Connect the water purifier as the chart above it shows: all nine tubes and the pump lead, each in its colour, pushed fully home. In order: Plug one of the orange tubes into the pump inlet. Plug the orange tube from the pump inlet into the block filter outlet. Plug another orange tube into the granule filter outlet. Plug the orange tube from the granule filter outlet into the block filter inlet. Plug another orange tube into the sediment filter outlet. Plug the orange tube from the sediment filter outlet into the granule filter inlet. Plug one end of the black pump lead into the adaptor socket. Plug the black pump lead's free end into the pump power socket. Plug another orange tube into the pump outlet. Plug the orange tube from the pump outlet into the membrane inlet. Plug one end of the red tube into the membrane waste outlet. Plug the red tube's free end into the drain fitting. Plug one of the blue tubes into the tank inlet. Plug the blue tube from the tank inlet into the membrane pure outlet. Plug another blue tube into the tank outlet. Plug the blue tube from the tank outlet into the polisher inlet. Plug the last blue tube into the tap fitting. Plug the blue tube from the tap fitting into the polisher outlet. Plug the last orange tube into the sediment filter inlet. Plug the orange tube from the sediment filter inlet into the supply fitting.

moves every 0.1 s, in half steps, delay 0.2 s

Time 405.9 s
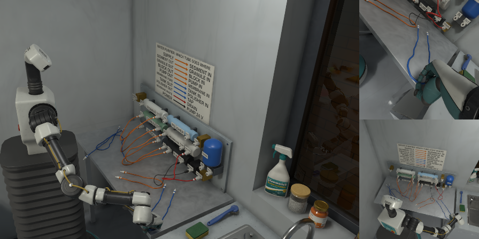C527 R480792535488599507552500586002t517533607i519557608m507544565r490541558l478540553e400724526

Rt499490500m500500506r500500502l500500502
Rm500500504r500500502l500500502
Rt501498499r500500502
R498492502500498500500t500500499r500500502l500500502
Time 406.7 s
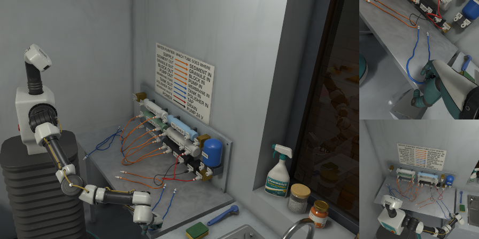C527 R480787534489599504547502588028t516517606i516577608m507544574r490541565l478539559e400722524

R498396502480474500500
R498396502477478501500
R498396502477484501500
R497398503477488503500
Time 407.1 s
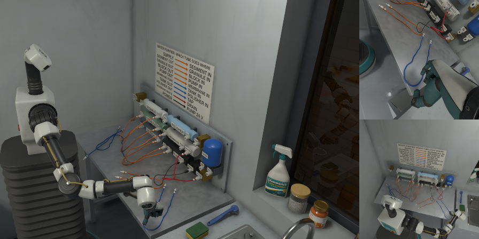C527 R480770534490599489532513594028t516517606i516577608m507544574r490541566l478539559e401716520

R498404502479492504500
R499410504481496504500
R498428502485502505500
R497448503489504504500
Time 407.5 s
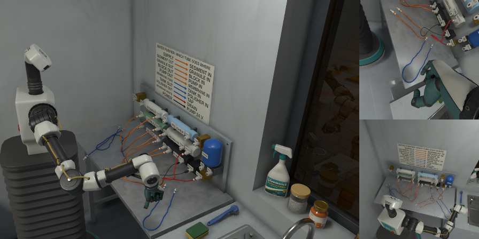C527 R480747534490595471524531592028t516517606i516577608m507544574r490541566l478539559e405712520

R498468502493504505500
R498480502497504503500
hold
hold
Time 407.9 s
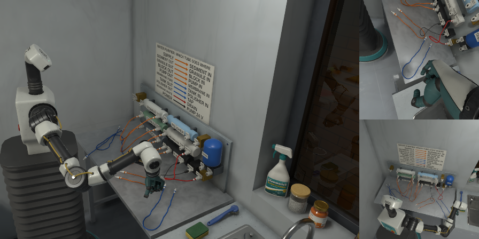C527 R480739533486593466526537589028t516517606i516577608m507544574r490541566l478539559e409711523

hold
hold
R500492510493510494500t501505500i500494500
R502490519488522489500t502512500i501488500
R507504532490538488500i501488500
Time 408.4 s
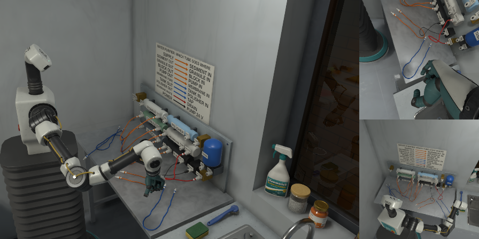C527 R480739533486593466527537589028t516517606i516576608m507544574r490541566l478539559e408711523

R511524545495550487500t501507500i501495500
R515540554501558486500t500503500i500496500
R515548554507558485500t500502500i500499500
R515552554513558486500t500496499i501496499m500500499
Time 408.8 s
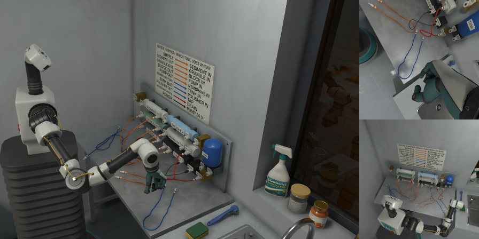C527 R482743543483593466560537571009t517530607i518564608m507544574r490541566l478539559e406718526

R515554552515556489500t500499500i500498500m499500500
R513554552517554489500t500501499i500498499
R511554552521556490500t501507498i501495498m500500498r500500498l501500498
R511548545520552492500t500501500i500499500m500500501r500499500l501500500
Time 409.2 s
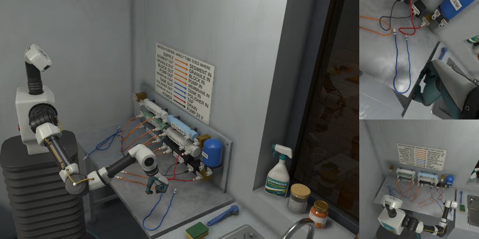C527 R486756554480597484587525543008t517529606i518562607m506543574r490541566l478539559e402729534

R510542539518546492500t500504499i500496499m500500499r500500499l500500499
R507532532516538493500t500500501i499503501m500500502r500500501l500500501
R504520521511528494500m500500501l500500501
R500510510505518495500
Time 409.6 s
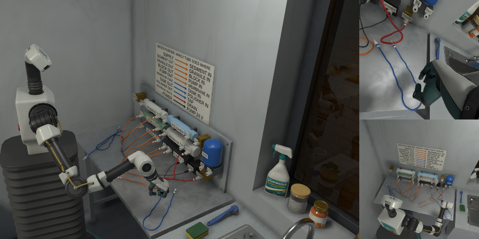C527 R489765564484599505598516513003t518534605i518559607m506543573r490540565l479539558e398737540

R499502506503510497500
hold
R498496502500502498500
hold
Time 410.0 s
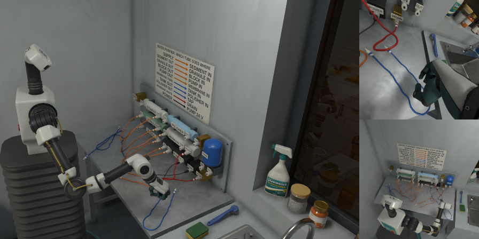C527 R489767565486599509599513504005t518533606i518562607m506543574r490540566l479539559e396738542

hold
B500499501
B501493510
B503481527
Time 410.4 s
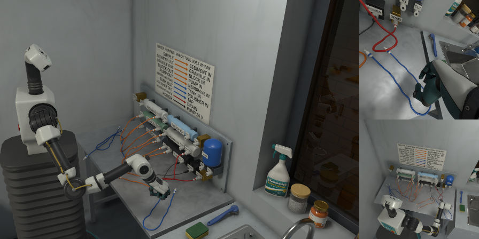C527 R489767565487599509599513504005t518533606i518562607m506543574r490540566l479539559e396738541

B504470542
R506504493500500502500 B505463551
B506462553
B505467546
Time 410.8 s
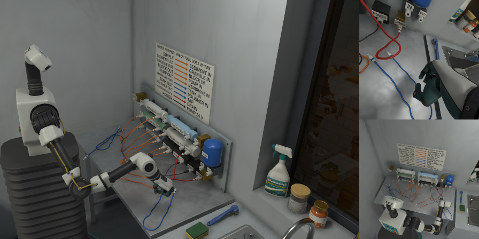C527 R497767572486599508598512513005t518533606i518562607m506543574r490540566l479539559e410738539

B503478531
hold
hold
R490490506
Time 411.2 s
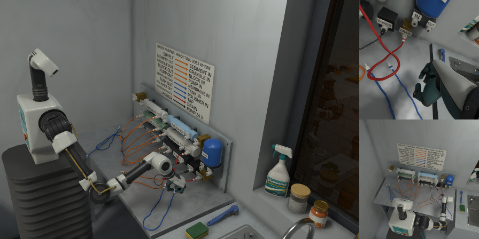C527 R510768580485599506596514525005t518533606i518562607m506543574r490540566l479539559e422739539

hold
hold
hold
hold
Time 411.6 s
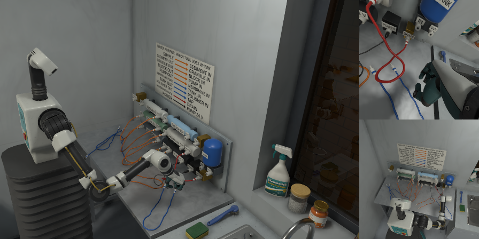C527 R508767581485599506596513524005t518533606i518562607m506543574r490540566l479539559e422738538

hold
hold
hold
R498498500500502498500
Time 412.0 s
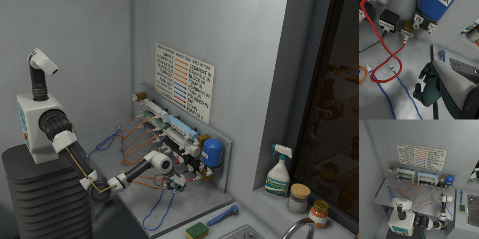C527 R508767581485599506596513524005t518533606i518562607m506543574r490540566l479539559e422739538

R494502499503510495500
R488508499508522490500
R481522502516534483500
R477532509523542480500
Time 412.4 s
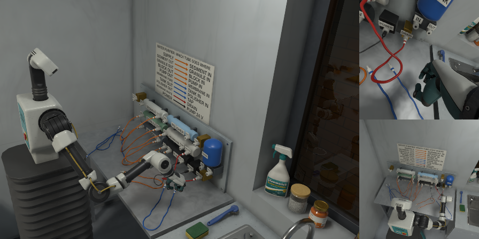C527 R508768580488599509598510519005t518533606i518562607m506543574r490540566l479539559e419740536

R480538524530544486500
R490534539533538491500
R498528547528528496500
R502518546521518498500
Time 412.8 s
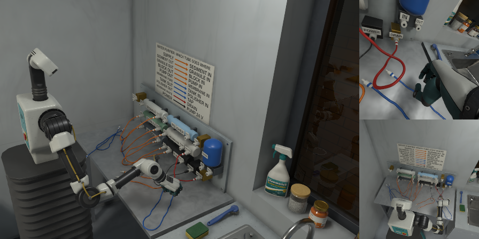C527 R505775584504596528600499490005t518533606i518562607m506543574r490540566l479539559e407747538

R503508533515510499500
R502502519508504500500
hold
R500498502
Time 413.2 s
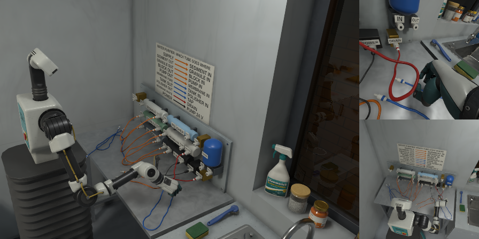C527 R506779593509591540598500478005t518533606i518562607m506543574r490540566l479539559e405750545

R498498502
hold
R499498504
R501506513
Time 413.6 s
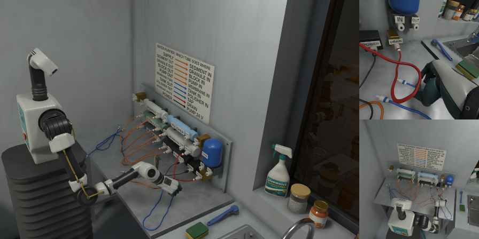C527 R506779593509591541598500478005t518533606i518562607m506543574r490540566l479539559e405750545

R505516524
R507528532
R509534535
R506538530
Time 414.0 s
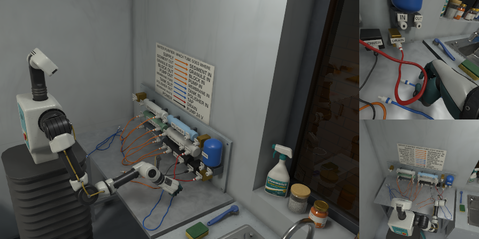C527 R507783597509591541598500478005t518533606i518562607m506543574r490540566l479539559e405751551

R503538523
R499532512
R499520504
R500508502
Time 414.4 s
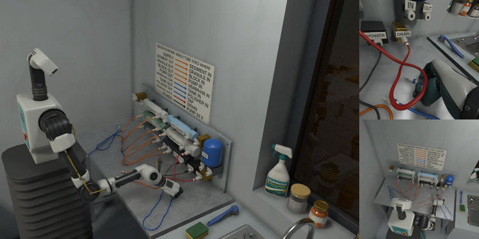C527 R508791602509591541598500478005t518533606i518562607m506543574r490540566l479539559e404752558

hold
R498498502t500499501
hold
Rt500504501i501496501
hold
Rt500504500i501495500
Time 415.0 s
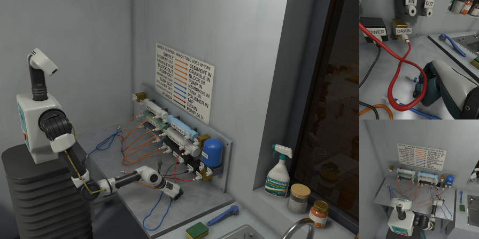C527 R508792602509591541598500478004t518533606i518561608m506543574r490540566l479539559e404752558

Ri500494500
Ri500495500
Rt500498499i500499499
Rt500503497i501495496m500500499r500500499l500500499
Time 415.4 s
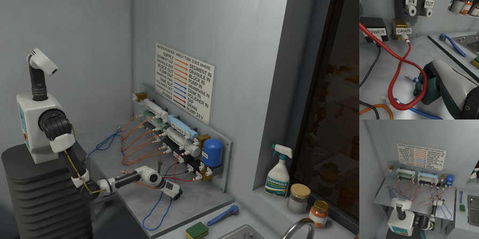C527 R508792602510591541598500478000t518536607i519556609m506543574r490540566l479539559e404752558

Rt501508495i502491494m500500497r500500497l500500497
R498496502t501510495i502490495l501500497
R500490502t500505498i501494498m500500497r500500497
R500482502t500504499i500496499m500500497r500500497l501501498
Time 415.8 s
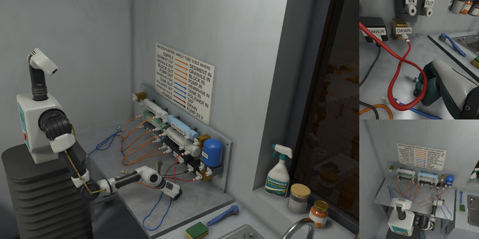C527 R508793602509591541598500478000t518536605i520553607m506543572r490540563l479539557e404752558

R500474502i499496498m500500497l500500498
R498470502t500505498m500500497r500500497l500500498
R498468502i500495497m500500497l500500498
R498470502m500500497r500501497l500501498
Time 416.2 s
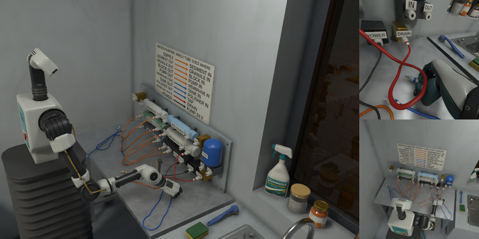C527 R508788602510591541598500478000t518536606i519553608m506543567r491540559l479539554e405752557

R500474500m500500497l500501498
R500482500r499501498
Rm500501498r499501499l500501499
hold
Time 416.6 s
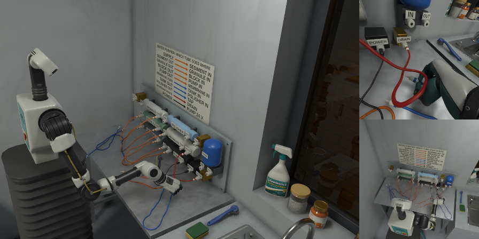C527 R508784602509591541598500478000t518536606i519553608m506543564r490541557l479540552e405751557

R498496502m500501499r500501499l500501499
Rr500502499
R497494497
R489486475493500496500
R480474449482498490500
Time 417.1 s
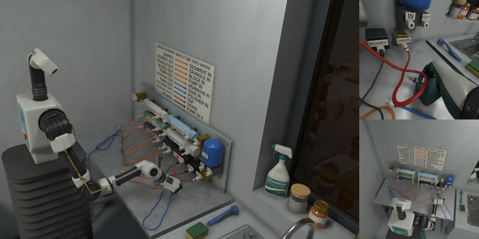C527 R508783602509591541598500478000t518536606i519553608m506545563r490543556l478542551e405751556

R469460417468496485500
R459448395459496481500t500506497
R454432390454496478500
R456418402452494477500t500507497i501494497
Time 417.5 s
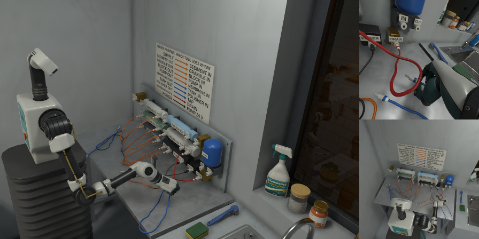C527 R503776585518596522597486482000t518536606i519553608m506545563r490543556l478542551e400751542

R461394434460494475500t501508496i502493496
R466374468470496469500t501509495i502491495
R472364498483498466500t501510495
R476362515495500466500t500511494i500490494
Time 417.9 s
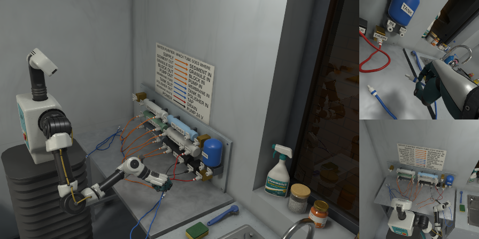C527 R495755569537593496592462492000t518537606i521553608m506545563r490543556l478542551e396745524

R479358522503504466500
R480360524512506466500i500489494
R480364524522508466500t501511494
R478362524530510466500t501510495i501491495
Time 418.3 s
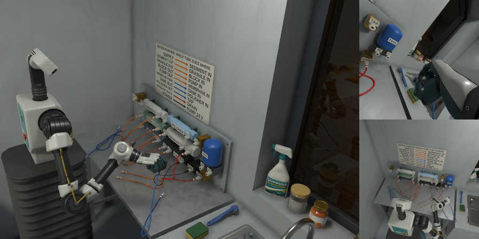C527 R491721573562578498578438488000t518537606i519553608m506545563r490543556l478542551e399746527

R480366524538510467500t500509495i501492495
R482364527546508467500t500508496i500493496
R484364527552508470500t500507496i500494496
R486364528557508472500t500507497i501494497
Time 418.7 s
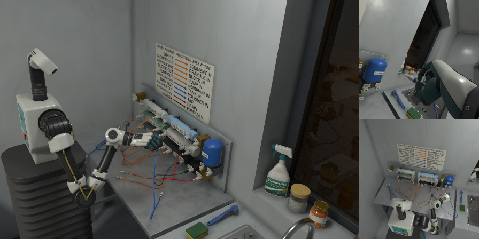C527 R488695577577562512562429466000t518536607i519553608m506545563r490543556l478542551e406750548

R484364527557504474500t501506497i501495497
R478366526555502475500t500507497i500494497
R473366523550498476500t500508496i501493496
R468366524548492478500t501509495i502492495
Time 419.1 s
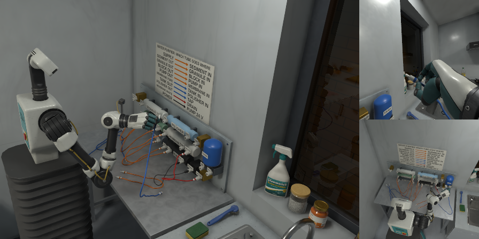C527 R484662584588534532546442433000t518536607i519553608m506545563r490543556l478542551e419742584

R464374535545480481500t501510494i502491494
R460386553540468484500t501511494i501490494
R462418582531450488500t501512493i501489493
R467456605518438494500
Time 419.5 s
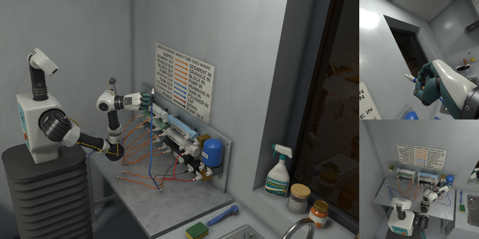C527 R477636594583510555553459426000t518537607i521553608m506545563r490543556l478542551e426719611

R470486620505430497500i501489493
R468502626494428499500
R459506624486428497500
R446502615481428494500
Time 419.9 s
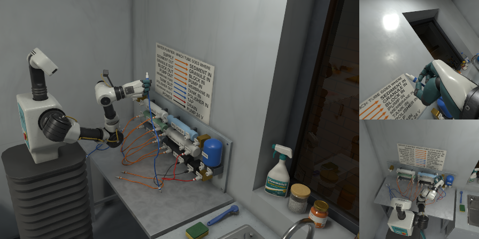C527 R471633618552506585580460455000t518537607i519552608m506545563r490543556l478542551e422714619

R425488600476426487500
R406474584476428480500
R394466565476432476500
R389462560476432476500
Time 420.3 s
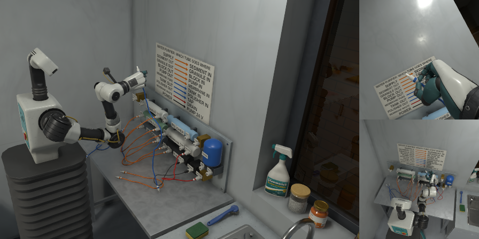C527 R454632640504519598586449506000t518537607i519552608m506545563r490543556l478542551e427712617

R403472569470432485500
R425484582464432498500
R440490589461432508500
R447492585464434517500
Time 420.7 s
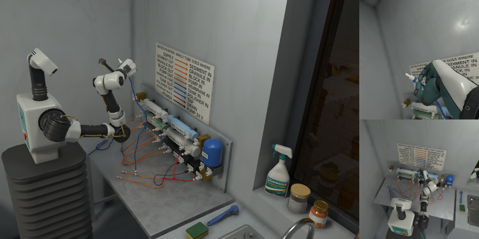C527 R433626654461539583565448556000t518537607i519552608m506545563r490543556l478542551e433700616

R450494579462438524500
R458500571463444531500
R488520545467466538500
R524544511471496541500
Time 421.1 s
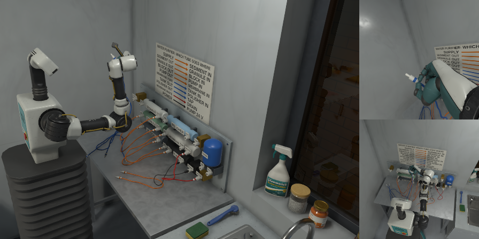C527 R420626670421546539534481592000t518536607i519552608m506545563r490543556l478542551e433689621

R564564469483532533500
R585570437493560521500t501511494i502491494
R590574425497568514500t501510495i502492495
R588580427495566511500t501511494i502491494
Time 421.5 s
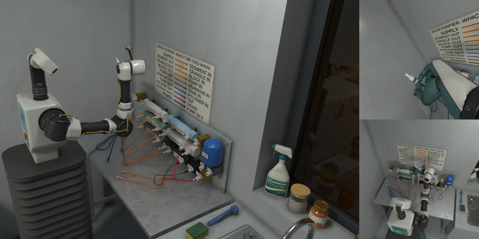C527 R432637665422534552555499584000t518536607i519552608m506545563r490543556l478542551e437701612

R582586436492558508500t501512493i502490494
R578592443489550506500
R577596447485542503500
R577600447483538504500
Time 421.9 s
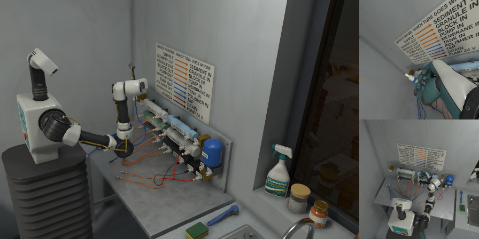C527 R452656651449533579585507552000t518536607i519552608m506545563r490543556l478542551e439718593

R575600447481536504500
R573602446478536506500t501509495i501492495
R570600450478534507500t501508496i501493496
R572600450477532509500t501509495
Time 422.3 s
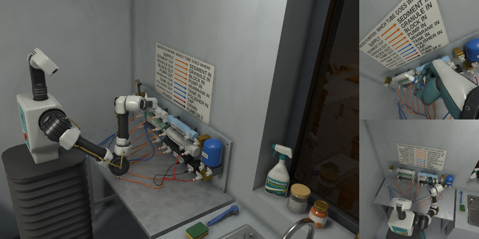C527 R470678640470542585595515526000t518536607i519552608m506545563r490543556l478542551e436730574

R572598450479530510500t501510495i502491495
R571598448479532510500t501511494i502490494
R567602445479534510500t501513493i502489493
R559600443480538508500
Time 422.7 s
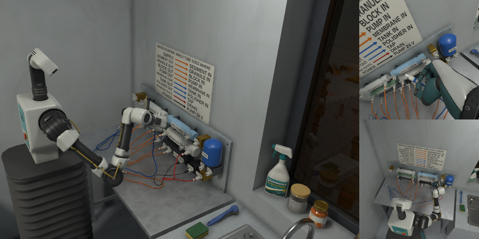C527 R487701629486554583597525500000t517536607i519552608m506545563r490543556l478542551e431736561

R552602438478542506500
R545604434478548506500
R538606430476552505500
R536608430472554504500
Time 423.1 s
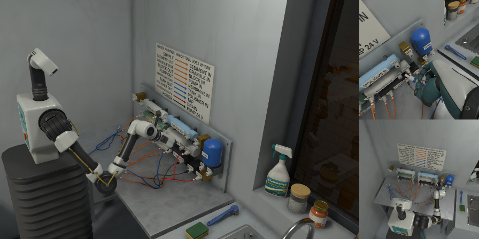C527 R500724615507566575590528468000t518537607i520553608m506545563r490543556l478542551e423742557

R541606435468554507500t501512493
R548602449467550509500
R561584485475540513500
R572564518482528515500
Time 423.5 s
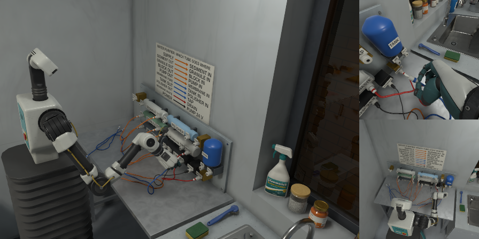C527 R512750599528582549567520429000t518537607i520552608m506545563r490543556l478542551e416746564

R572548534486518515500
R555532537491512514500
R538514531496506509500
R525500524499502504500
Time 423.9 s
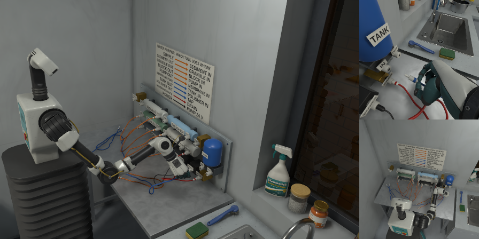C527 R526761604524589539556520419000t518537607i520552608m506545563r490543556l478542551e426738579

R515494516
R508494510i501490494
R503496507t501508496i501493496
Rt500506497i500495497
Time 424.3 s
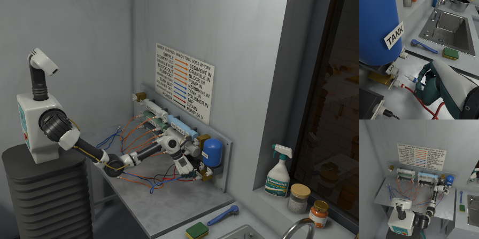C527 R529761607523589538555521419000t518537607i520552608m506545563r490543556l478542551e430734584

hold
hold
hold
Ri501494497
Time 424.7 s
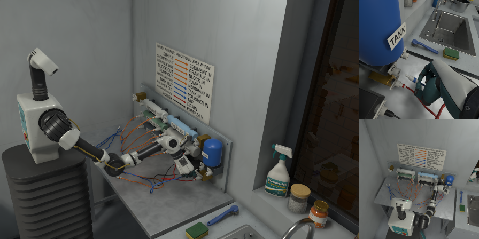C527 R529761607523589539555521419000t517536607i519553608m506545563r490543556l478542551e430733584

R500498502
R507504504
R513508507
R512502509
R510494508
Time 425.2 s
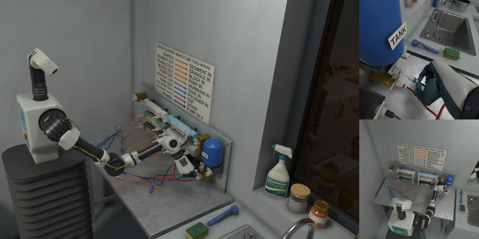C527 R531762608523589539555521419000t517536607i519553608m506545563r490543556l478542551e431732585

R510490508
R508494508
R505494505
R505492505t501508496i501493496
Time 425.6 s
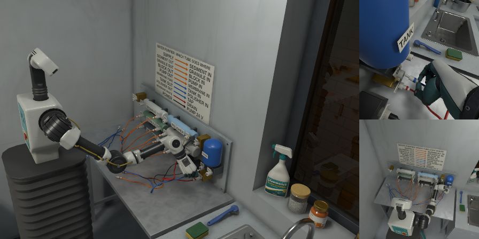C527 R534762609523589539555521419000t517536607i519553608m506545563r490543556l478542551e433729587

Rt502509495i502492495
Rt502510495i502491495
Rt502511494i502490494
Rt501512494i500489493
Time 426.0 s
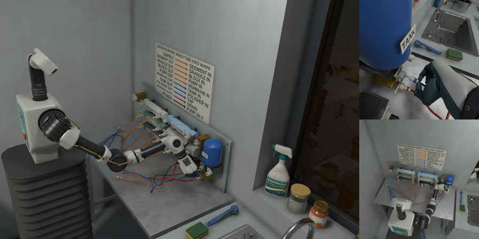C527 R534762609523590538555521419000t517537607i521553609m506545563r490543556l478542551e433729587

Rt502512493i501488492
hold
hold
hold
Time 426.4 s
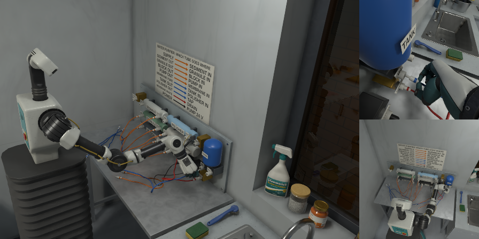C527 R534762610523589538555521419000t517537607i519553608m506545563r490543556l478542551e433729587

R496494501
R489494495
R489496495
R492496498t502509495i502492495
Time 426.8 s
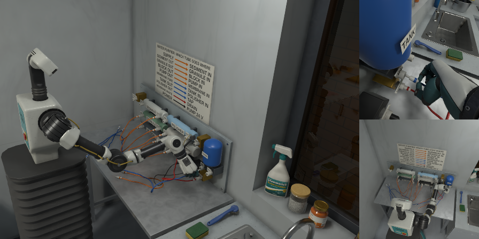C527 R533762610523589539555521419000t517537607i519553608m506545563r490543556l478542551e432730586

R499494504t501506497i501494497
R505494507t501506497
R507492508
R505492505
